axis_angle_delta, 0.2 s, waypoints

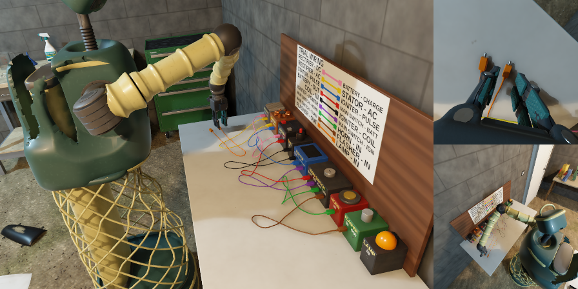R 534 331 43, 0 0 -100, 94 33 0, 34. Base. Camera 356 -1246 850, 8 86 -51, 99 -14 -9

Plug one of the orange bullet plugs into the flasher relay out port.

position: -0.1 0.0 -0.5; rotation: 0.94 -0.33 0.08 0.4
